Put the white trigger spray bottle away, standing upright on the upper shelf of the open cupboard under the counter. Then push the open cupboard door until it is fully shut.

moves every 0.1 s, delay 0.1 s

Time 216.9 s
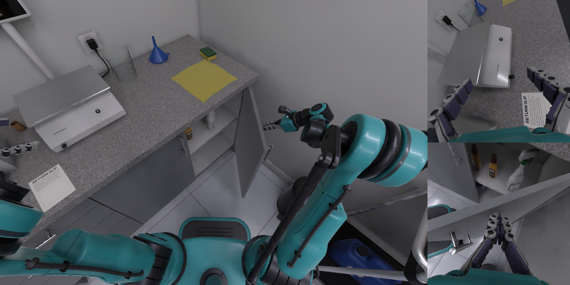C558 R553670381442574534550500587000e561562284 L350613330526564572583523449116e433554253

R432504508501500502500
R434504512501502502500
R438505516501504501500
R443505518501505501500
R450505520502506501500
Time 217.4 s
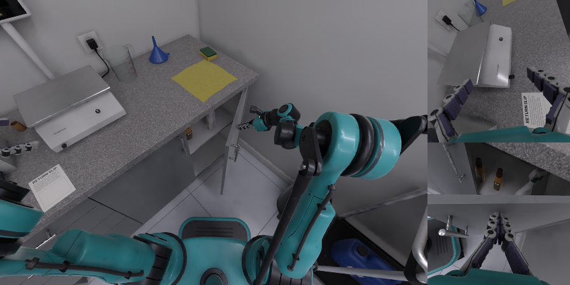C558 R528673385441573536552500585000e552563287 L350613330526564572583523449116e433554253

R456505520502507502500
R462505520501507502500
R466505519501507502500
R470504518501507502500
R473504516501507502500
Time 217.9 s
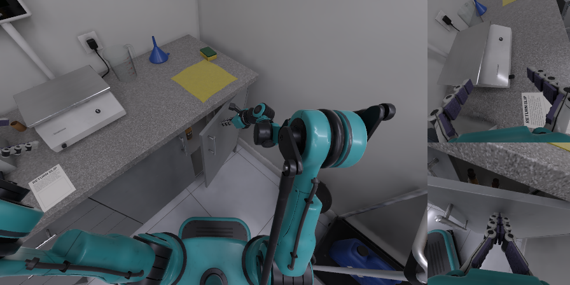C558 R508676394444571543561500579000e545565292 L350613330526564572583523449116e434554252

R477503515500507502500
R480503514500507502500
R483502513500507502500
R484502511500506502500
R486501509500505502500
